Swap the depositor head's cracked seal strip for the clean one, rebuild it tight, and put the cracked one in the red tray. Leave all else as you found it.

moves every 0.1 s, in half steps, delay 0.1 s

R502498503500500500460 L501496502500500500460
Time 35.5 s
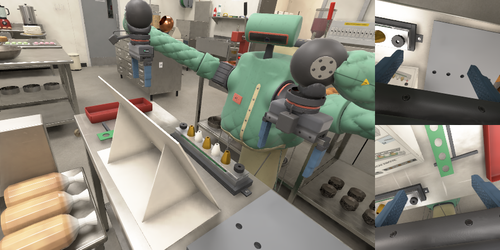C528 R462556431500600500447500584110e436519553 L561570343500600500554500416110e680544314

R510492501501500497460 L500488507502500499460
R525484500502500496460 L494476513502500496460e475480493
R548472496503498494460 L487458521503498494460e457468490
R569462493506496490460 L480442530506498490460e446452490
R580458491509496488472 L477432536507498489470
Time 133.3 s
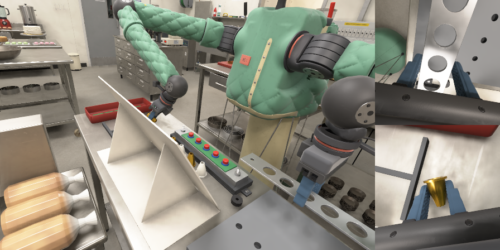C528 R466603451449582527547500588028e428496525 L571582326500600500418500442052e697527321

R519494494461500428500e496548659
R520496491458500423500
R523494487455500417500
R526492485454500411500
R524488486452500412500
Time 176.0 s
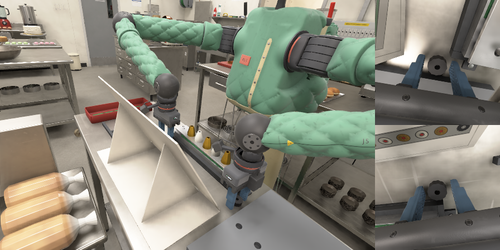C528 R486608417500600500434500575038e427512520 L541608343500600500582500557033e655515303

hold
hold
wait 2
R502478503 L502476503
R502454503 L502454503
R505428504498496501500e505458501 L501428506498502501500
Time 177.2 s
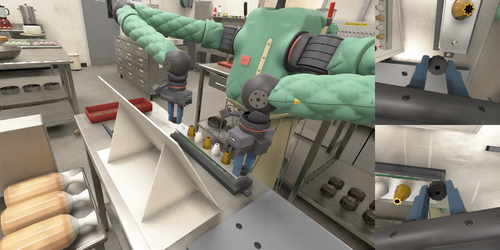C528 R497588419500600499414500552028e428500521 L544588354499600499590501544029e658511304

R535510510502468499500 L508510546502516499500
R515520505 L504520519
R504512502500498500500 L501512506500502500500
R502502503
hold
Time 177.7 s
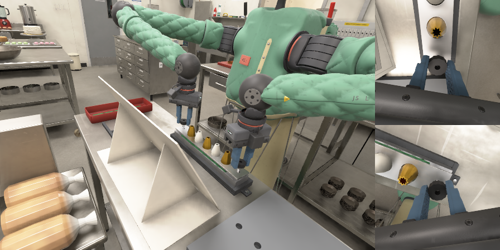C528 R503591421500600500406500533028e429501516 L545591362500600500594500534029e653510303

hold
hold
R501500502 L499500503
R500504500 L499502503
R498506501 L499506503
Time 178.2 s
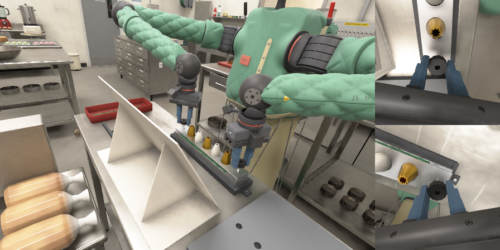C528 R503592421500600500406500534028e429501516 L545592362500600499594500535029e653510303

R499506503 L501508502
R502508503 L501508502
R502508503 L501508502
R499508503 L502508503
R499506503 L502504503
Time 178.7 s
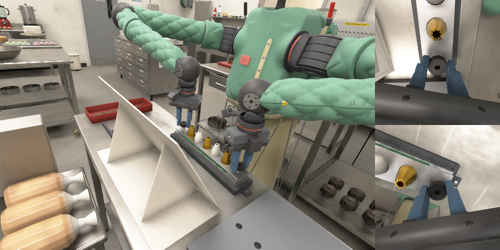C528 R503594421500600500406500534028e428503515 L545595362500600499594500535029e652511303

R502496503 L501496502
hold
hold
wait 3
R500496504500516500500 L501498502500516500500
R499498503500536500500 L501498502500536500500
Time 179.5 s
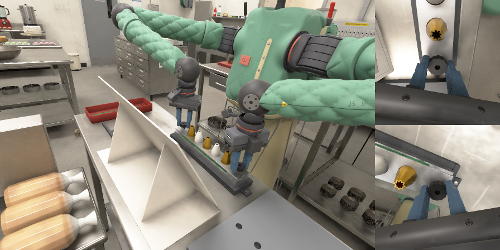C528 R503594421500600500406500535028e428503515 L545595362500600500594500533029e653511303

R500500504500566500500 L501500502500566500500
R502498503500596500500e499510498 L501500502499596498500e491496496
R502498503500608500500 L501500502499610498500
R501498502500610500500e499508498 L501500502500610500500e490494499
R501498502500612500500 L501500502500612500500
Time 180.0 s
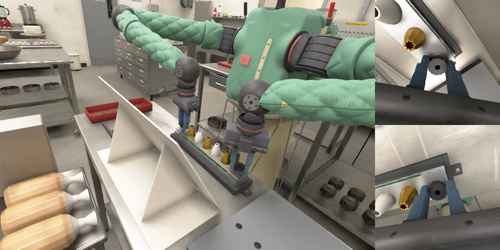C528 R503595421500600500457500591028e428505516 L545595362500600500591500458029e652511303

R501498502500612500500e500510496 L501500502499612498500
R501498502498610501500 L501500502499612498500
R501498502498608501500e498510501 L499500503500610500500e489496497
R501498502499612498500 L501500502500612500500
R501498502497612499500e498512501 L501500502500612500500e487494501
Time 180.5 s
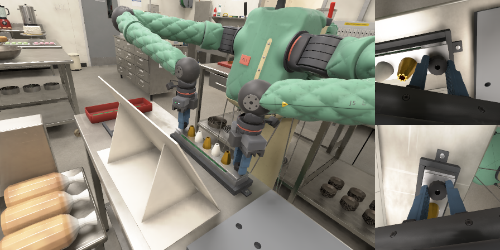C528 R503595421500600500557500582028e428506516 L545595362500600500509500400029e652510303

R501498502498610501500 L501500502499610498500
R501498502500610500500e499510498 L500500504499610498500
R500498500498612501500 L502500503500614500500
R500498500498608501500 L502500503500610500500e495496499
R500498500498612501500e499512498 L502500503500612500500
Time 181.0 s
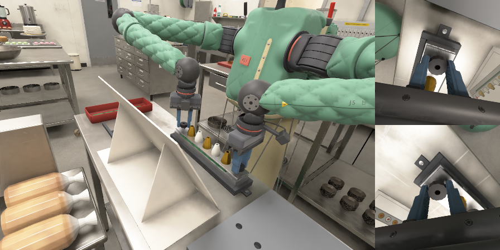C528 R503595421500600500600500492028e428508516 L545595362500600500418500443029e652510303

R498498501498612501500 L500500504500612500500
R498498501498610501500e499512498 L500500504500610500500e492496498
R498498501498612501500 L502500503500612500500
R498498501498614501500e499510498 L502500503499614498500e487496498
R498498501500610500500 L502500503499610498500
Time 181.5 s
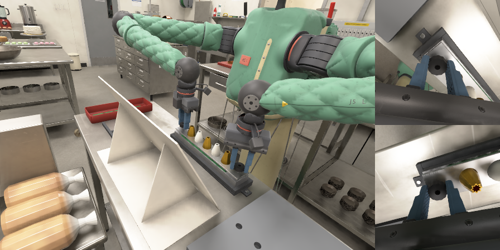C528 R503595421500600500543500410028e427511517 L545595361500600500409500542029e652508303

R499498503500596500500 L502500503500596500500e493496500
R499498503498574501510 L502500503500574500510
R499498503500522500500e501500495 L502498503500522500509
R499498503500468500500 L502498503500468500500
R501496502498426501500 L501498502500426500500
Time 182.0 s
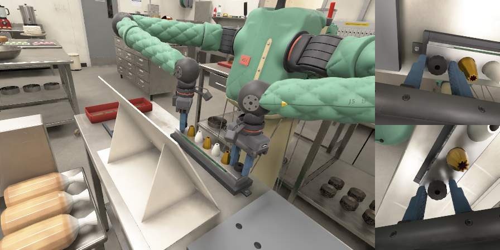C528 R503595421500600500489500401038e427513517 L545595362500600500445500583038e651508303

R502498503498400501500 L502498503500400500500
R502496503501392502500e501494495 L501496502500392500500e490500499
R501498502501390502500 L499496503500390500500
R501498502500390500500e501492495 L499496503498390501500
R499498503500388500500 L502498503498388501500e490500499
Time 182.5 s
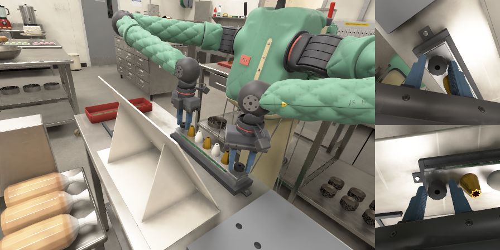C528 R503595421500600500574500433038e427511517 L545595362500600500400500504038e652509303

R500496504500388500500 L502496503500388500500
R502498503500390500500 L501496502500390500500
R501498502500388500500e501500495 L501498502500388500500e495504499
R501496502500390500500 L499498503500390500500
R501496502500388500500e502496496 L499496503500388500500e489502497
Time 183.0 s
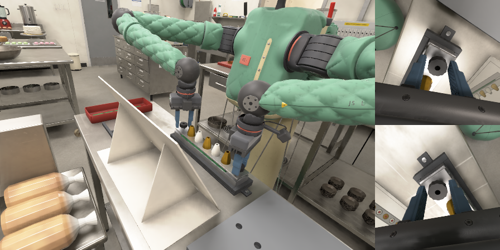C528 R503595421500600500595500531038e428508516 L545595361500600500447500415038e652510303

R501498502500392500500 L502496503498392501500
R501498502500388500500e501496495 L500496504498388501500e494502497
R500498504500388500500 L500498504501388502500
R499498503500392500500e501498497 L501498502501392502500e493502500
R499498503500392500500 L501498502500392500500
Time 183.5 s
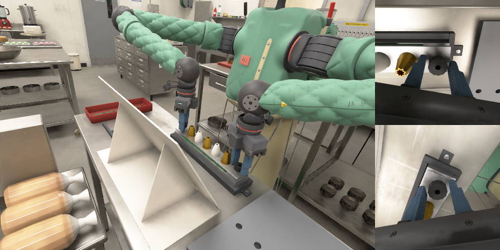C528 R503595421500600500521500598038e428506516 L545595362500600500547500412038e652511303

R501496502500388500500e501496495 L499496503500388500500
R502498503500388500500 L502498503500388500500e495502499
R501498502500390500500 L501496502498390501500
R501498502500392500500 L499496503498392501500
R501498502500410500500e502500492 L500498504500410500500e494502497
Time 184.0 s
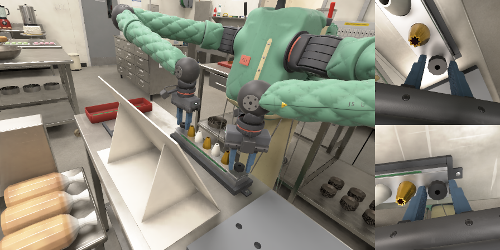C528 R503595421500600500426500568038e428504516 L545595362500600499600500495038e652511303

R500498504500440500485 L502498503500440500486
R500496504500490500500 L501496502500490500500
R502498503500538500500 L501498502500538500500
R501498502498576501500e500506496 L501498502500576500500e493496500
R501498502498600501500 L501498502500600500500
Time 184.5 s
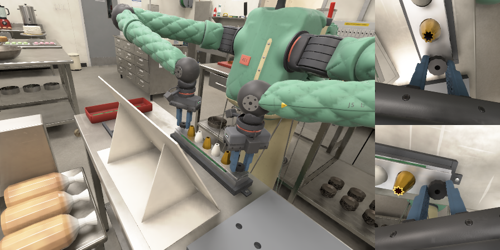C528 R503595421500600500417500556029e428504516 L545595362500600500600500510029e652512303

R501498502500608500500 L501498502500608500500e495496499
R499498503500612500500e499512498 L501498502500612500495
R499498503500610500500 L501498502500610500500
R499498503500612500500e499510498 L501498502500612500500
R499498503498612501500 L501498502500612500500
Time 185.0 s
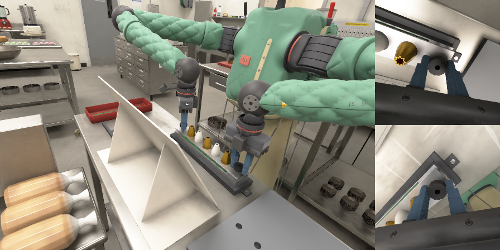C528 R503595421500600500506500600029e428506516 L545595362500600500560500420029e652511303

R499498503498610501500e499510498 L501498502500610500500e493494500
R499498503500612500500 L501498502499612498500
R499498503500610500500e499510498 L502498503499610498500e487494498
R499498503498608501500 L502498503500608500500
R499498503498610501500e499510498 L502498503500610500500e493494500
